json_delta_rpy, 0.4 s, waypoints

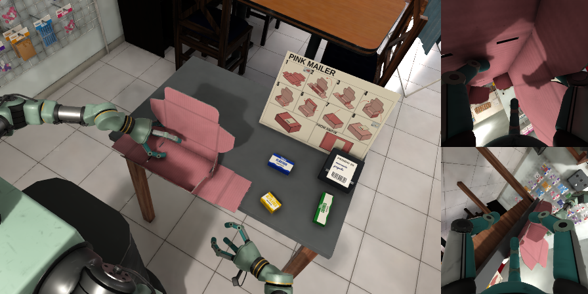R 406 -287 751, 28 91 -32, -13 36 92, 57, tips 0 -37 146, 31 18 147, -32 18 146. L 569 44 853, 46 -69 -56, 82 57 -2, 103, tips 0 62 147, 48 -27 146, -54 -31 147. Base. Camera 30 -412 1753, 55 26 -80, 51 -86 7

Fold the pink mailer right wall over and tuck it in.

{"right": {"position": {"x": 24.8, "y": 3.5, "z": -6.1}, "rotation": {"roll": -0.2, "pitch": 0.5, "yaw": 0.5}, "grip": 0.65, "thumb": {"thumb_x": 0.0, "thumb_y": -19.9, "thumb_z": 0.0}, "index": {"index_x": 17.7, "index_y": 9.3, "index_z": 0.0}, "middle": {"middle_x": -17.5, "middle_y": 9.3, "middle_z": 0.0}}, "left": {"position": {"x": -2.5, "y": 4.4, "z": -22.1}, "rotation": {"roll": 1.3, "pitch": -0.6, "yaw": 0.1}, "grip": 0.92, "thumb": {"thumb_x": 0.0, "thumb_y": -2.6, "thumb_z": 1.0}, "index": {"index_x": 51.9, "index_y": -7.8, "index_z": -17.9}, "middle": {"middle_x": 0.5, "middle_y": 0.7, "middle_z": -0.1}}, "base": {"forward": 0.0, "left": 0.1, "turn_left": 0.0}}
